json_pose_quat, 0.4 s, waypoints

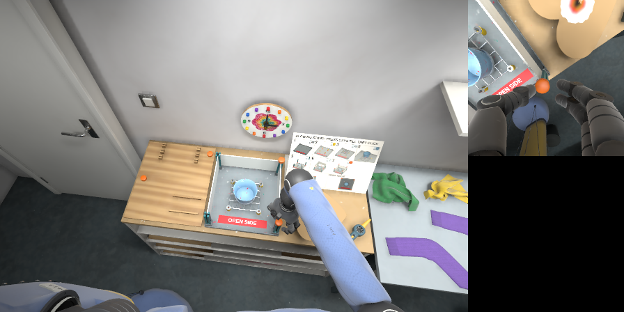R 524 -652 181, -1 -1 -100, -64 -77 1, 37, tips 0 -31 177, 15 29 178, -15 29 178. Base. Camera 131 -499 1312, 52 6 -85, 11 -99 0
{"arm": {"position": [0.524, -0.652, 0.181], "rotation": [0.007, 0.941, -0.340, -0.002], "gripper": 0.037, "thumb": [0.000, -0.031, 0.177], "index": [0.015, 0.029, 0.178], "middle": [-0.015, 0.029, 0.178]}, "base": [0.000, 0.000, 0.000]}

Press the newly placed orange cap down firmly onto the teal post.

{"arm": {"position": [0.509, -0.670, 0.178], "rotation": [0.003, 0.940, -0.340, -0.003], "index": [0.015, 0.030, 0.178], "middle": [-0.015, 0.030, 0.178]}}
